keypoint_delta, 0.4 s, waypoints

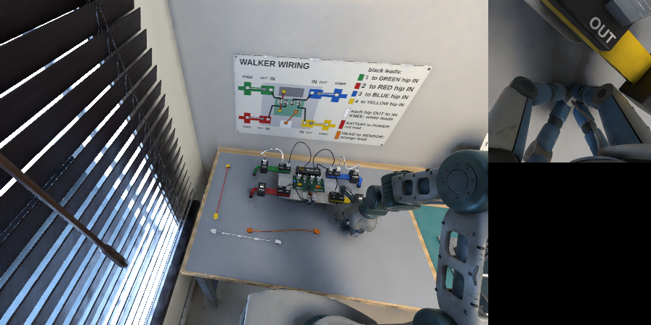R 392 783 391, 5 98 20, 98 0 -22, 21, tips 0 -20 157, 17 0 162, 0 20 157, -11 0 159. Base. Camera 806, 0 75 66, 100 0 0

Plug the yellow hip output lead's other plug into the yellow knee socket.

R499500500510499498495499501t500504500i491500497m500496500r503500497 B500500500
